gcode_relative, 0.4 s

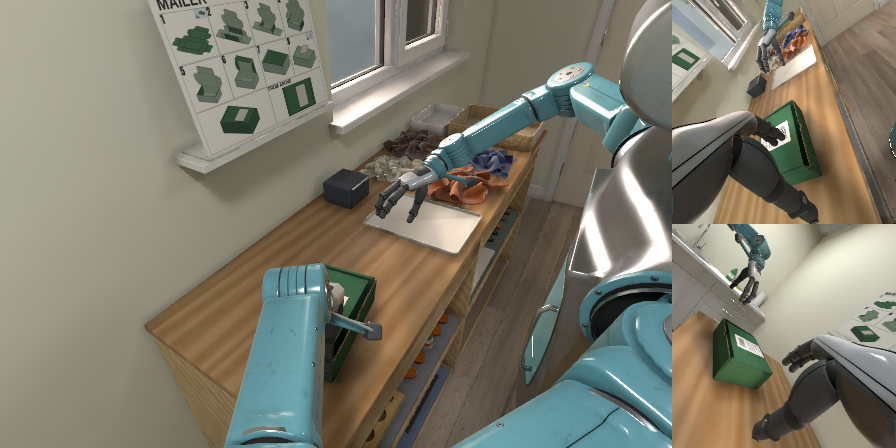R 502 -198 154, 22 45 -86, 39 77 50, 87, tips 15 -4 125, 21 99 126, 4 98 126. L 419 205 181, 0 3 -100, -46 89 3, 96, tips 15 9 124, 21 -102 125, 4 -103 125. Base. Camera 167 513 686, 48 -66 -58, -83 -56 -6

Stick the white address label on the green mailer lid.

T1 G91 G1 X0.1 Y0.0 Z3.6 A0.0 B0.0 C0.0 S96.0
T1 M100 (thumb) 0.0 -2.3 -0.5
T1 M100 (index) 0.0 2.0 -0.4
T1 M100 (middle) 0.0 2.4 0.1
T2 G91 G1 X-10.2 Y13.6 Z5.2
T2 M100 (index) 0.0 -1.9 -0.2
